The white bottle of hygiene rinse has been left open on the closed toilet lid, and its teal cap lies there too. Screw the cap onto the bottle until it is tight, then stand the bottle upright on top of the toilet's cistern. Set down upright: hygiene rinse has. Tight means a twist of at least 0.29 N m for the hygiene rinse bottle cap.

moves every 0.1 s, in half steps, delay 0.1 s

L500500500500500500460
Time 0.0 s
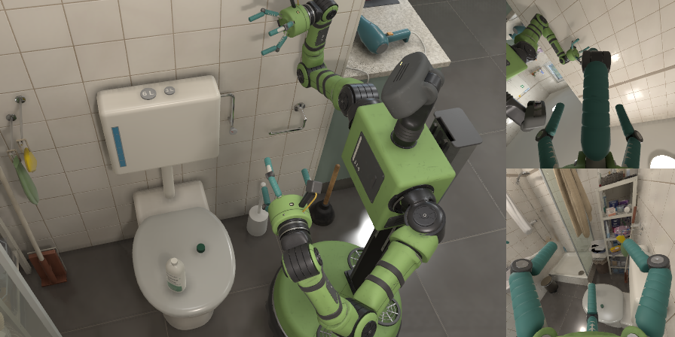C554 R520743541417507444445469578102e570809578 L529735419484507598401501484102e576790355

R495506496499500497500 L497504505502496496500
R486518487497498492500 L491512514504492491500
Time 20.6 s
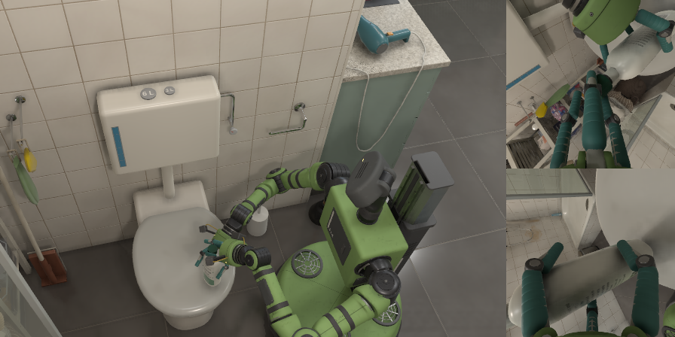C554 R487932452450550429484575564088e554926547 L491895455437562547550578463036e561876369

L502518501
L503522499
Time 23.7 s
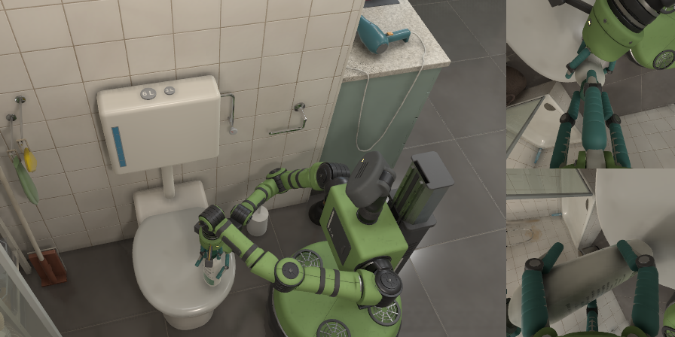C554 R487932452450550430484575564088e554926547 L492903454502600500590498543031e548859415

hold
hold
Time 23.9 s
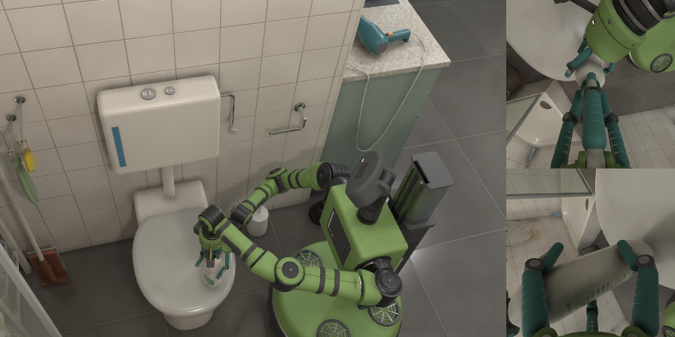C554 R487932452450550429484575564088e554926547 L492903454502600500589498546030e548859416

hold
L500502500500528500500
L500502500500558500500
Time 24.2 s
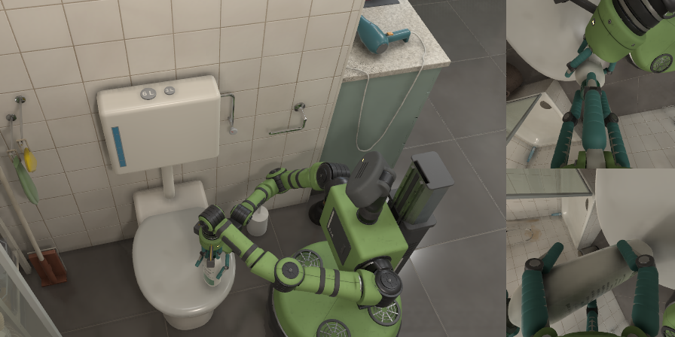C554 R487932452450550429484575564088e554926547 L492903454502600500589498546030e548859415

L500502500501596498500
L500502500501622498500
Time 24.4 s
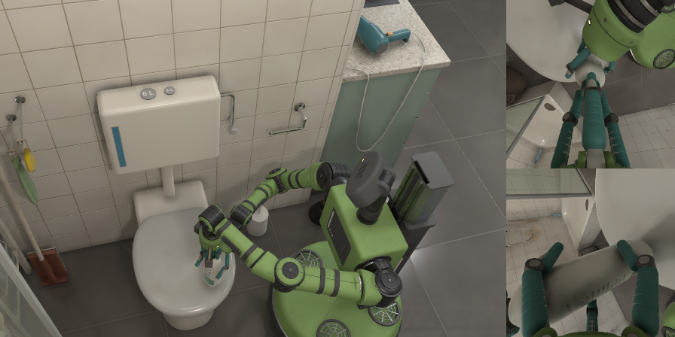C554 R487932452450550430484575565088e554926547 L492903454502600500593498536030e548859416

L500502500503640499500
L500502500503648499500
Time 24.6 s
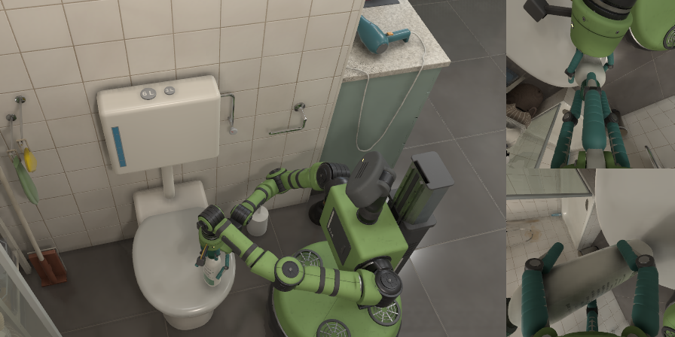C554 R487932452450550430484575565088e554926547 L492903454502600500600498506030e548859416

L500502500504650500500
L500502500504650500500
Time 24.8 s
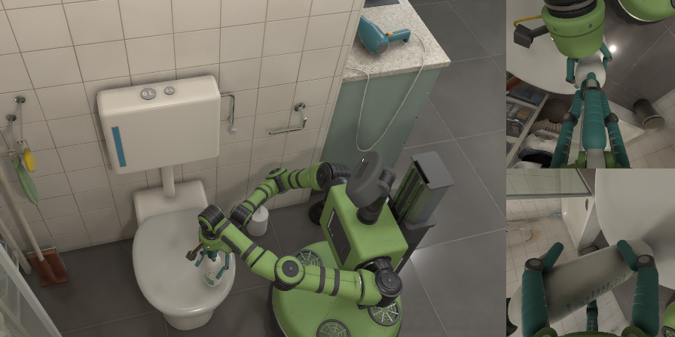C554 R487932452450550430484575565088e554926547 L492903454502600499594498467030e549859417

L502502501504650500500
L502502501504650500500
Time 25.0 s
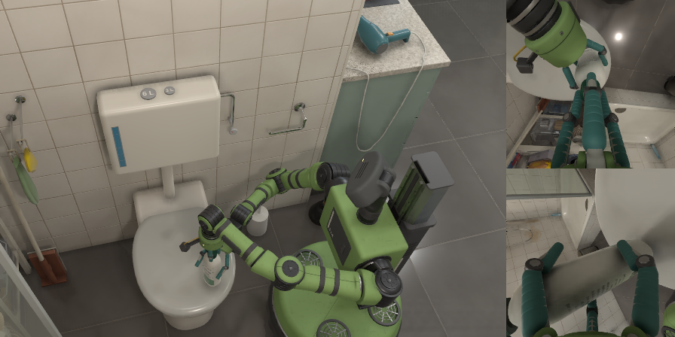C554 R487932452450551430484575565088e554926547 L492903454502600499573498432030e549859417

L502502501504650500500
L502502501504650497500
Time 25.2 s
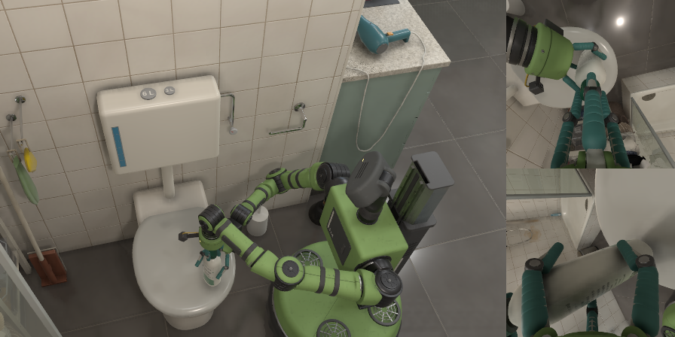C554 R487932452450551430484574565088e554926547 L492903454502600499539498408030e549859416

L500504500504650497500
L502502501504652497500
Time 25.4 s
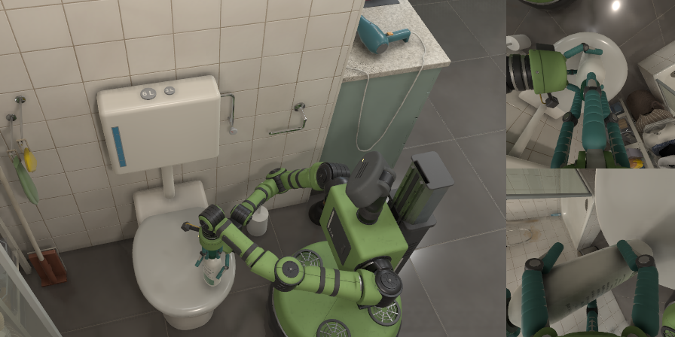C554 R487932452450551430484574565088e554926547 L492903454501600499499499400030e548859416

L502502501504652497500
L502502501504650497500
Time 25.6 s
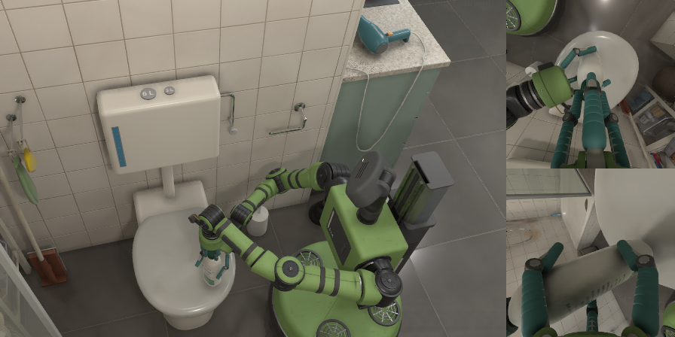C554 R487932452450551430485575565088e554926547 L492903454501600499459499409030e549859416

L502504501504650497500
L503504499504650497500
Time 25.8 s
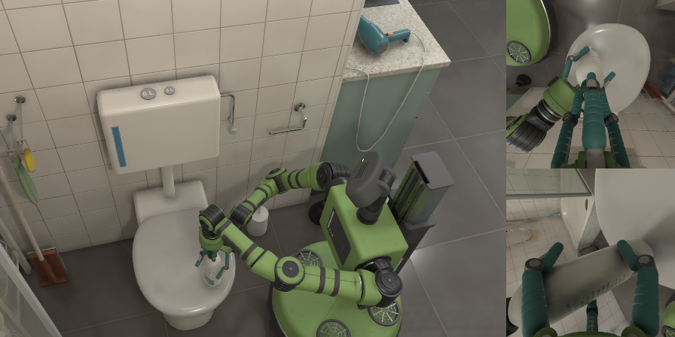C554 R487932452450551430485575565088e554926547 L492903454501600499432500426030e549859416

L503504499504650497500
L503502499504650497500
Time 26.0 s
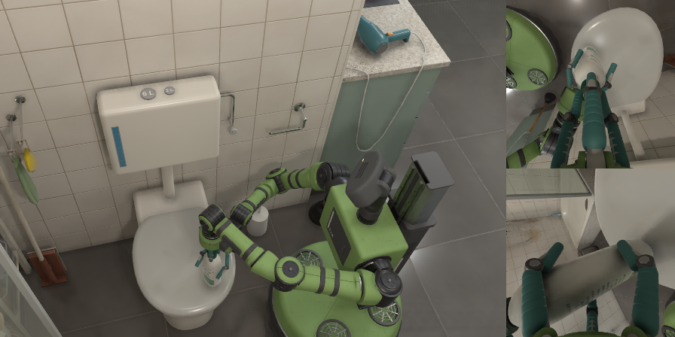C554 R487932452450551430485575565088e554926547 L492903454501600499405501469030e548859416

L503502499504650497500
L502502501502650496500
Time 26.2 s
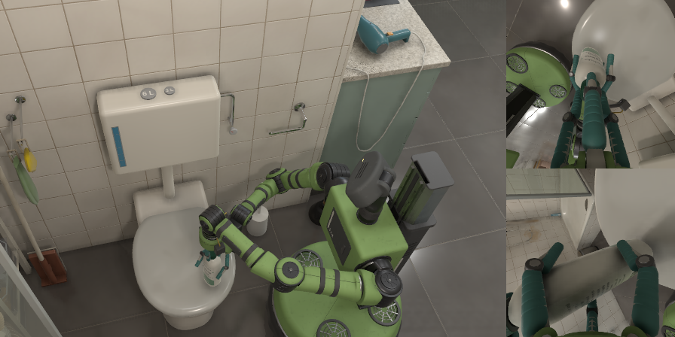C554 R487932452450551430485575565088e554926547 L492903454501600499401501510030e548859415

L503502499502640496500
L502504501502628496500
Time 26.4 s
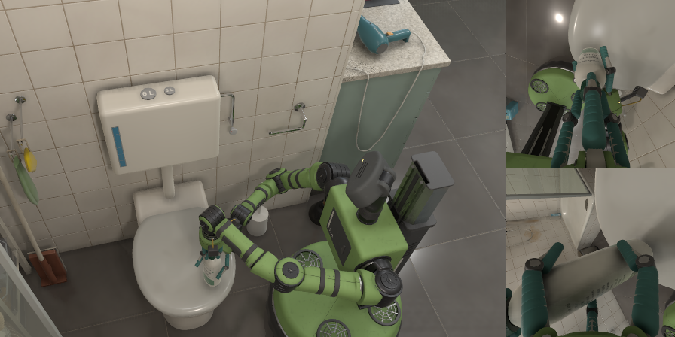C554 R487932452450551430485575565088e554926547 L492903454501600500413501549030e548859415

L503504499502620496500
L503502499501616498500
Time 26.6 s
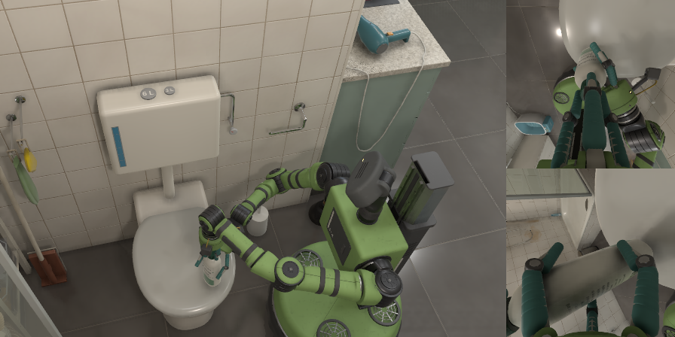C554 R487932452450551430485575565088e554926547 L492904454501600500437501577030e548859416

L503502499501618498500
L502502501503616499500
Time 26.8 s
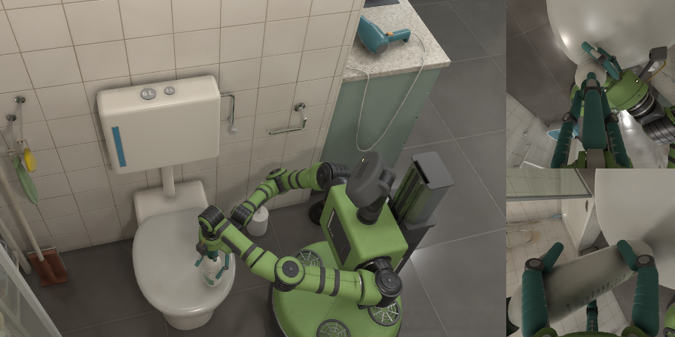C554 R487932452449550430485575565088e554926546 L492904454502600500463501593031e549859416

L502502501503616499500
L502502501503608499500
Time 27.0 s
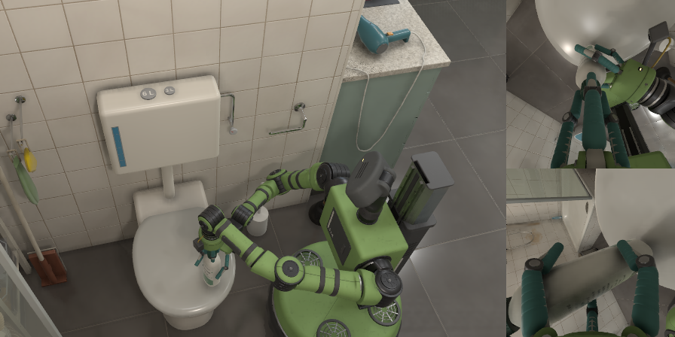C554 R487932452447551432486574566088e554927546 L492904454502600499492501600031e549859416

L503502499503580499500
hold
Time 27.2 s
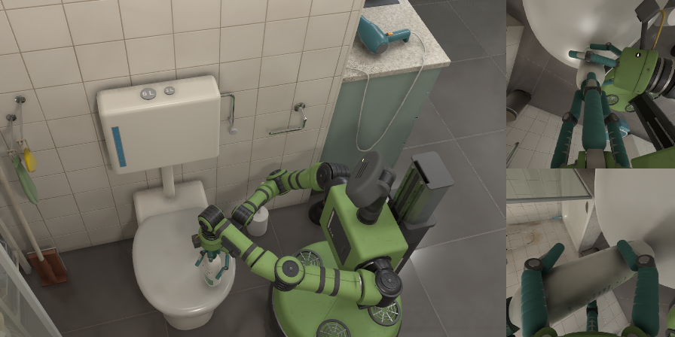C554 R487932452448550431486575565087e554927546 L492904454502600500522500598031e549859416

L503502499500524500500
L502500501
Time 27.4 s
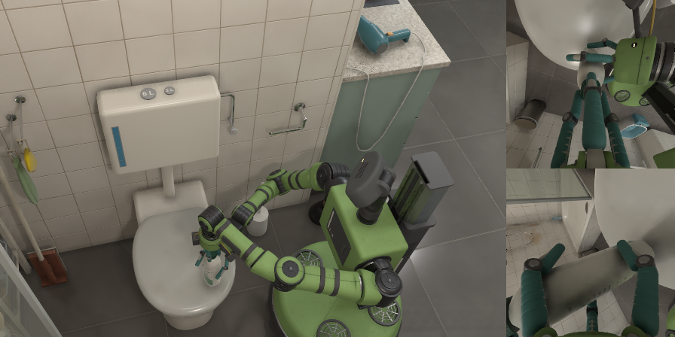C554 R487932452448551432486574565087e554927546 L492904454502600500537500593031e548859416

hold
hold
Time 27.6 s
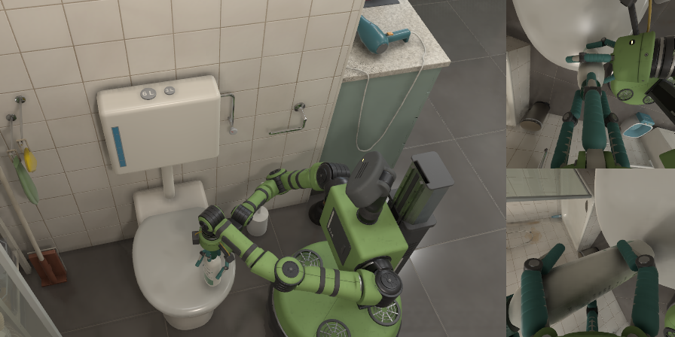C554 R487932452449551431485575565087e554926546 L492904454502600499540500592030e548859416

hold
L501500498500502500528
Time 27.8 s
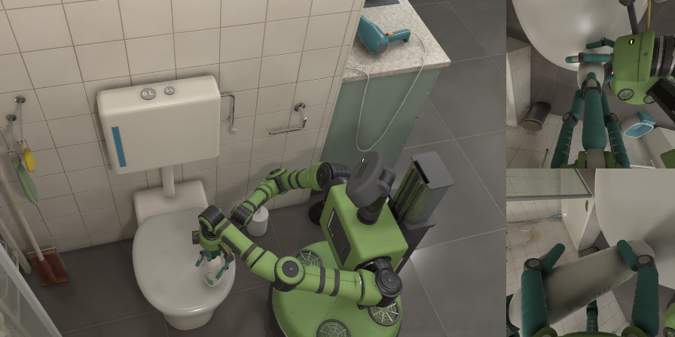C554 R487932452449550430485575565087e554926546 L492904454502600499540500592030e549859416

hold
hold
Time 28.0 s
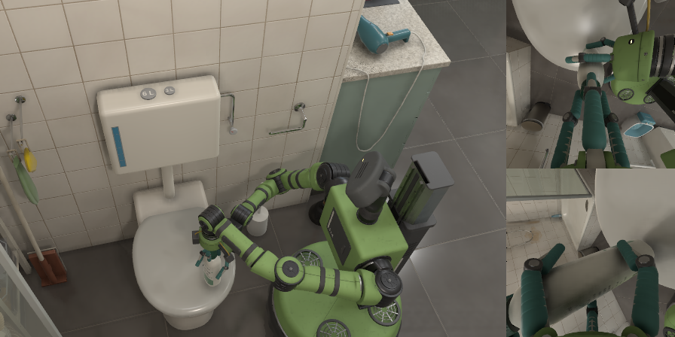C554 R487932452449550430485575565087e554926546 L492904454502600499540500591030e549859416

hold
L502500501
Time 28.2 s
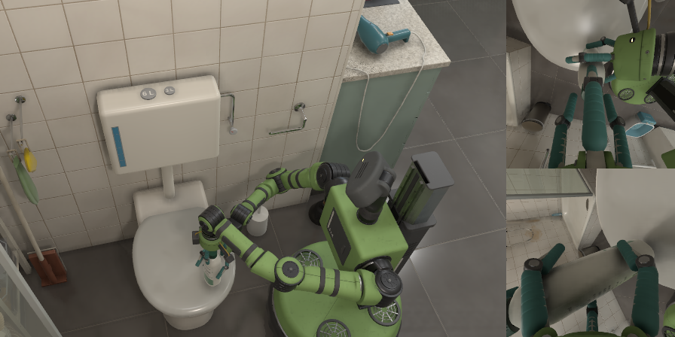C554 R487932452450550429484575564087e554926547 L492904454502600499541500591058e548859416

hold
hold
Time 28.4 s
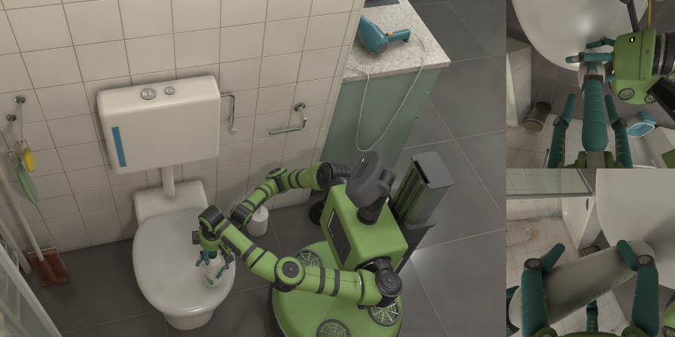C554 R487932452450550429484575564087e554926547 L492904454502600499541500591058e548859416

hold
L500484500500500500516
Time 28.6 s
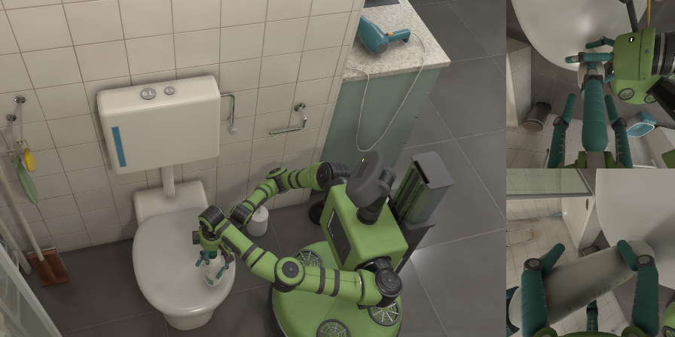C554 R487932452450550429484575564087e554926547 L492904454502600499541500591058e548859416

L500466500
R501496503500502500500 L500442496504500500500
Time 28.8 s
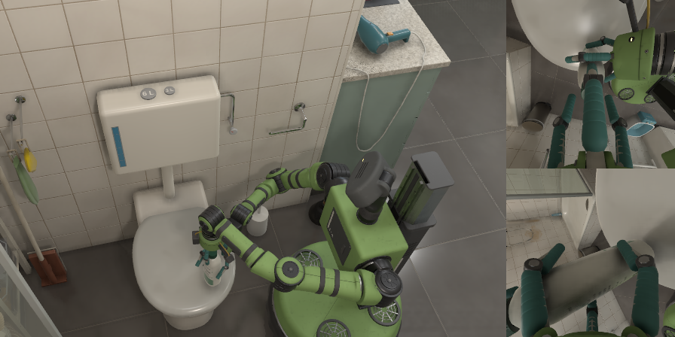C554 R487932452450550429484575564087e554926547 L492903454502600499541500591065e548859416

R501494507500504500500 L503430490506498501500
R499488515500506500500 L507424477514496502500
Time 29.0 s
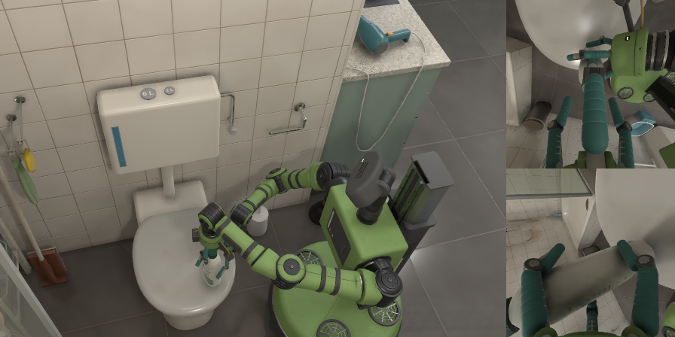C554 R487932452449550430485575564087e554926547 L492898454502600500541499591074e549857417

R498482521500510500500 L513422464522492504500
R496476531500514500500 L518426449533490505500
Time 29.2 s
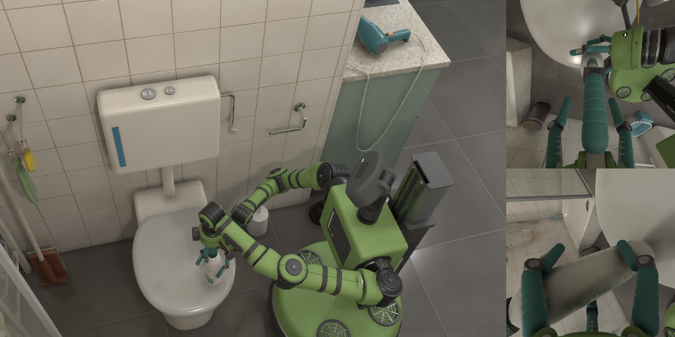C554 R487931453448550430486575565087e554926547 L493892452501600504540496592074e549854415

R497470539500518500500 L522432437539486506500
R496460545500522500500 L522440435542486505500
